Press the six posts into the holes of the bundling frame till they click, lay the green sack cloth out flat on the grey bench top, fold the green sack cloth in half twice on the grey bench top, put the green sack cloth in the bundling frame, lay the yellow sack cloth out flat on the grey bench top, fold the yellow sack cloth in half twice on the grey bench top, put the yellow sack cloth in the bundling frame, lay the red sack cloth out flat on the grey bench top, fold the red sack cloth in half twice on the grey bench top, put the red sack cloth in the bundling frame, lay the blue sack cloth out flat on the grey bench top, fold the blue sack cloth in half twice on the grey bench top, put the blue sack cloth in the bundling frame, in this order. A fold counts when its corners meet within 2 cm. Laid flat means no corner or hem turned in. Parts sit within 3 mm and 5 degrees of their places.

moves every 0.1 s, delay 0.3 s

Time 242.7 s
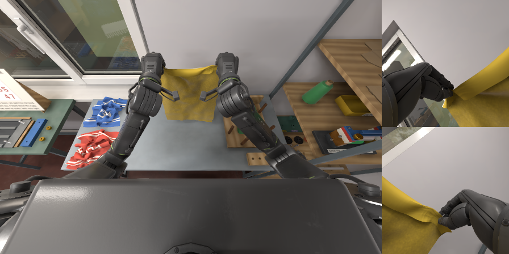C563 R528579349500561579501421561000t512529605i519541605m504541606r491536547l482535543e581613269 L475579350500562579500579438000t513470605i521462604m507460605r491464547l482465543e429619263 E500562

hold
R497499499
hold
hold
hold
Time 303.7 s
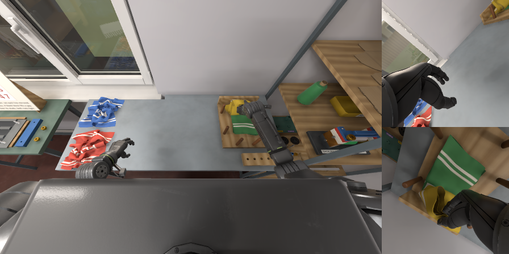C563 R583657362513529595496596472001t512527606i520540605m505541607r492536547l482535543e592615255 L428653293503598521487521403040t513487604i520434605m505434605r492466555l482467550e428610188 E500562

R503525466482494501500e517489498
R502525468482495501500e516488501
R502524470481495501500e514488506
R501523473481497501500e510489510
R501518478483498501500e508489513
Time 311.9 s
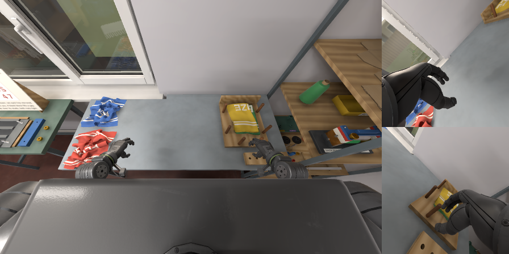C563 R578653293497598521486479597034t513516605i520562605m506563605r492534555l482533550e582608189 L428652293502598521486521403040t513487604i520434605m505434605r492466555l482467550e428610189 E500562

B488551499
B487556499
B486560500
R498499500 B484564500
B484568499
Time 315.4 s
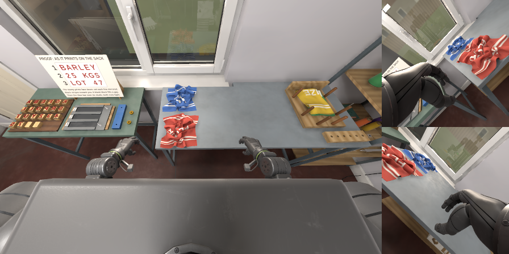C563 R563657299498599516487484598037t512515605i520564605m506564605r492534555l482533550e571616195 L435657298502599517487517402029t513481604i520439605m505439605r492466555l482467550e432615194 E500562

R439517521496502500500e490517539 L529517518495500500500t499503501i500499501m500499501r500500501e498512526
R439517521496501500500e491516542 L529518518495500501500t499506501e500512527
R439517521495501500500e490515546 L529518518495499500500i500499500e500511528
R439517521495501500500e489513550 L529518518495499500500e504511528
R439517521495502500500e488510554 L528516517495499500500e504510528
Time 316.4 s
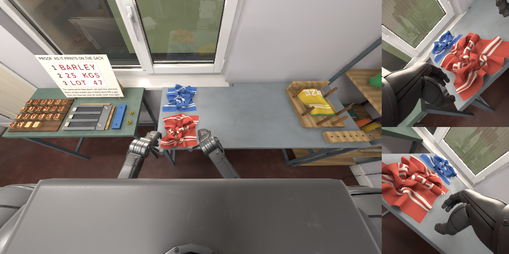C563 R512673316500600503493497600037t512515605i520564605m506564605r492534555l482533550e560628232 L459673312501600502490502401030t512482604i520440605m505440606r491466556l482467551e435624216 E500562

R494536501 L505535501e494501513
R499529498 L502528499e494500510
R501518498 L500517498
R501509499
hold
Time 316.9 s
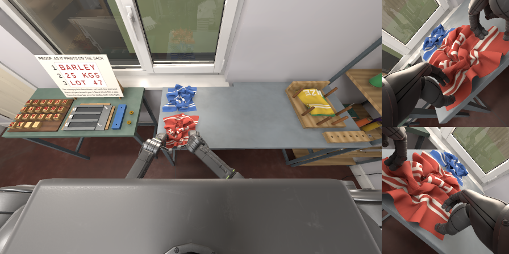C563 R503688319501600500493500600037t512515605i520564605m506564605r492534555l482533550e556627242 L464688315500600500491500400030t512482604i520440605m505440606r491466556l482467551e435626224 E500562

hold
hold
Rt500505500i500495500m500495500 Lt500496500i500504500m500505500
hold
Ri500495500m500495500 Lm500505500
Rt500506500i500495500m500495500 Lt500496500i500504500m500505500
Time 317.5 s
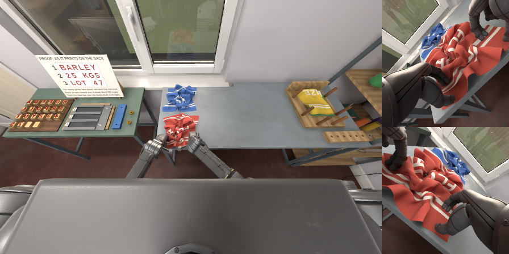C563 R503690320500600500493500600037t512515605i520564605m506564605r492534555l482533550e556627243 L464690316501600500491500400029t512482604i520440605m505440605r491466556l482467551e435626225 E500562

Ri500495500m500495500 Lt500496500m500505500
Rt501506500i500495500m500495500 Lt500496500i500504500m500505500
Rt501507500i500494500m500495500 Lt500495500i500504500m500505500
Ri500494500m500495500 Lt500495500i500504500m500505500
Rt500507499i500494500m500495500 Lt501494500i500504500m500505500
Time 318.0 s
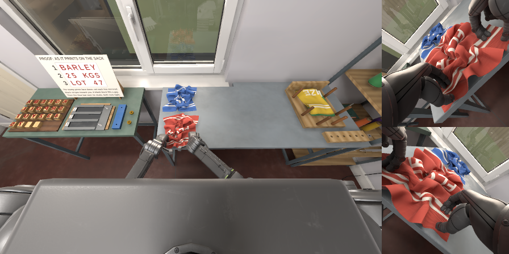C563 R503690320500600500493500600024t512519605i520555606m506555605r492534555l482533550e556627244 L464690316501600500491500400019t512479604i520447605m505448605r491466556l482467551e435626226 E500562

Rt500508499i500494500m500495500 Lt501494500i500504501m500505500
Ri500494500m500495500 Lt501493500i500504501m500506500
Rt501506500i500493500m500495500 Lt500498500i500505500m500506500
Rt501505500i500493499m500495500 Lt500499499i500507499m500506499
Rt501505500i500493498m500495500 Li500507498m500506499
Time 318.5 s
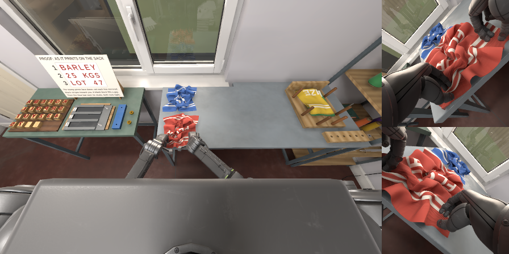C563 R503690320500600500493500600009t512526605i520547606m506547605r492534555l482533550e556627244 L464690316501600500491500400010t512476605i520453606m505454606r491466556l482467551e435626226 E500562

Rt501507500m500494500 Lt500496499m500503499
Rt501507500i500497499m499495500 Lt501489498i499502499m500503498r500500499l501500499
Rt500507500 Lt502482495i498503498m499504496r500500497l501500498
Rt501509499 Lt502479493i498505498m499507496
Rt501509498i499497499m500497498 Li498507497m499507496l501500498
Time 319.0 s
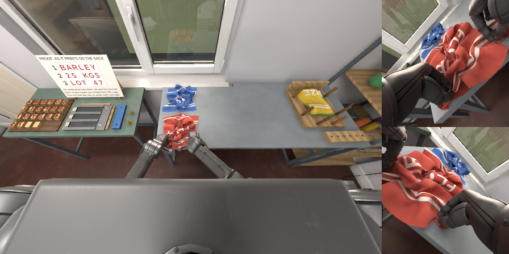C563 R503690320500600500493500600000t512531605i520539604m506541606r492534555l482533550e556627243 L464690316501600500491500400002t512476605i520461604m505460605r491466556l482467551e435626226 E500562

Rt502515495i497495498m499493497r500500498l500500499 Lr500500498l501500498
Rt502522491i496492496m499490494l500500498 Lt502481493r500500498
Rt503523491i496492496m499490494r500500497l501500498 Lm499508496r500500498l500500498
Rl501500498 Lr500500498l500500498
Rt503519492i497491496r500500498l501501498 Lr500500498
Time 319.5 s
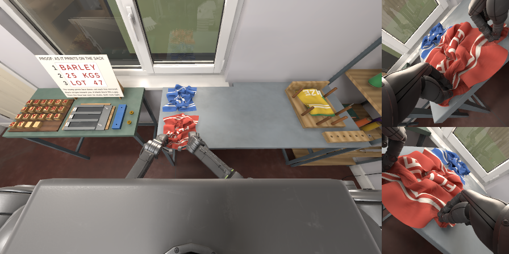C563 R503690320500600500493500600000t512536605i520539604m504539606r492534554l482533549e556627243 L464690315501600500491500400000t513471604i520460605m505460605r492466552l483467547e435626226 E500562

Ri498489495r500500498l500500498 Li497508497r500500498l500500498
Rr500500498l500500498 Lr500499498
Rr500500498l500500498 Ll500499499
Ri495493497r500500498 Lt502480493i498509496m498508496r500499499l500499499
R501500499r500500498l500501498 L500500500r500499499
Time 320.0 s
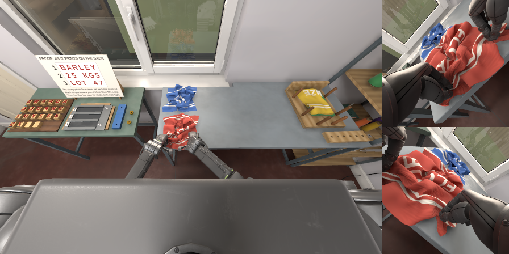C563 R503690320500600500493500600000t513539605i521538604m505538605r492534551l482533546e556627243 L464690315501600500491500400000t513472604i519459605m506460605r492466549l482467544e435626225 E500562

R500489500i496492496r500501498 L500489500l500499499
R500474500i498490495 L499475501
R501457503501500500500l500501499 L500457504502500501500r500499499
R504445505504501500500i497491496r499501499 L501446507504499500500
R507440509509502500500 L503440512509497500500
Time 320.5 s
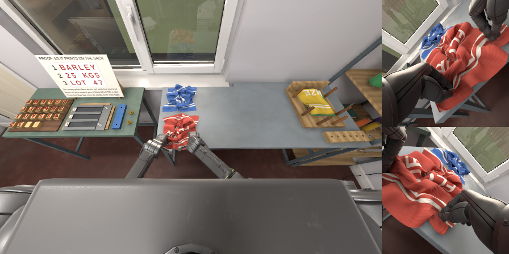C563 R503688319500600500493500600000t512539604i519539605m505538605r492535548l482534543e556627243 L464688315501600500491500400000t513471604i520459605m503461605r492465548l482466543e435626225 E500562

R511439513514502501500t500498500i501500500m501502500e513500498 L504438517514496500500
R514438517517503501500t500497500i501502500m501504500r500499503l501499503e514499500 L505437522518495500500
R516436519518503501500r500499505l501498505e514499502 L505435524519495500500
R516434519518503501500r500499506l500498505e511498505 L506433525518495500500e501501513
R516433519517503500500t501500500m500502501l500499504e509498509 L506432524517495499500e499502519
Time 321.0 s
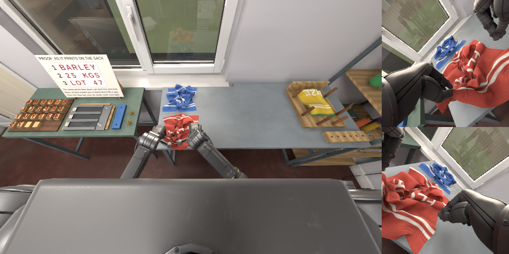C563 R506665323500599511495489599000t513539604i520540605m505538605r491535547l482535543e560627241 L465666320500599511494511401000t513471604i520459605m503461605r492464547l482465543e434625223 E500562

R516432519518502500500t501500499m499502501r500500502 L507432523518496499500e501502520
R517432519520501500500i501501500m499503501 L508433521520498500500
R518433519520500500500 L509432519520499500500e503501520
R518432519520500500500t501502499m500502501r500500499l500500499 L510432518520500500500e497499527
R518433519518500500500t501501499r500500498l500500498 L510433518519500500500e496498532
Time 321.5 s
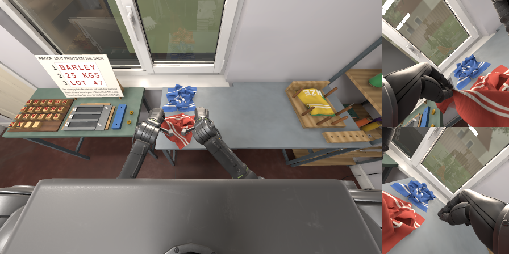C563 R513635333499592538499462592000t512538603i520540605m504540604r491534554l482533549e565626244 L467635332499592539501539408000t513471604i520459605m503461605r492464547l482465543e436626229 E500562

R517433519518500500500m499502501 L509434519518500500500
R517433520518500500500t500501499r500500498l501501498 L509434519517500500500
R517433519518500500500t500501499i501502501 L510434518517501500500e499493542
R517435518517501500500 L510435517517501500500e497491544
R516438517516501501500t500500499 L509439516516500500500e499489542
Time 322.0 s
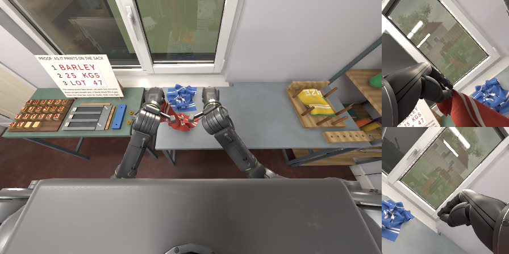C563 R520606342499579561499439579000t512538602i520540605m504540604r491534552l482533547e569624253 L471607342499579561501561421000t513471605i520459605m503461605r492464547l482465543e437626242 E500562

R513448514514500500500 L507448514514500500500e504491535
R510459511511500500500 L505459511511500500500e501490528
R506475506507500500500 L504474506507500500500e497493518
R503487502 Le497496510
hold
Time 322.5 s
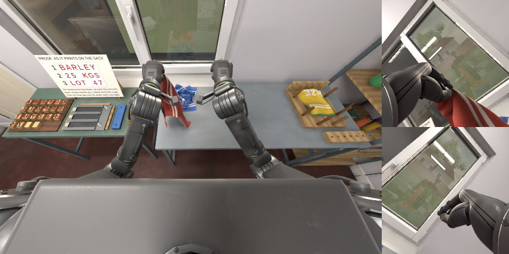C563 R526584350499566575499425566000t513539601i522542606m503541604r491534551l482534546e571620262 L474584348499565576500576435000t513471605i520459605m503461605r492464547l482465543e437623256 E500562

R500498499501500500500
R500499499
hold
Rt500500501
Ri500499500
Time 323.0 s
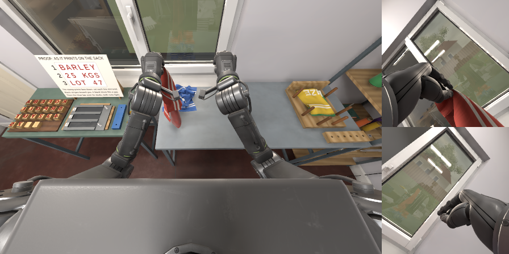C563 R527579351499562578499422562000t513539601i522542606m503541605r491534551l482534546e572619265 L475579350499562579500579438000t513471605i520459605m503461605r492464547l482465543e436621261 E500562

hold
Rt499500500
hold
Rt499500500
hold
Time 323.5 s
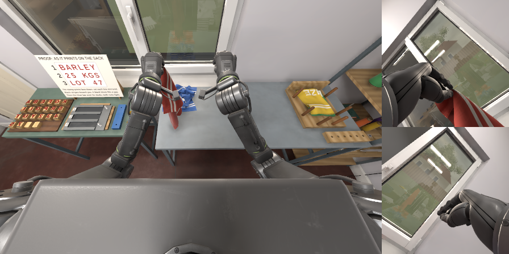C563 R527579351499562578499422562000t513539602i522542606m503541605r491534551l482534546e572619265 L475579350499562579500579438000t513471605i520459605m503461605r492464547l482465543e436621261 E500562

hold
Ri499499499m501500500
hold
hold
Ri499499500
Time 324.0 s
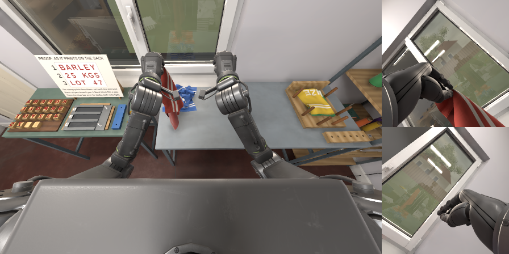C563 R527579351499562578499422562000t513539602i522542605m503541605r491534551l482534546e572619265 L475579350499562579500579438000t513471605i520459605m503461605r492464547l482465543e436621261 E500562

hold
hold
hold
Rm499500500
hold
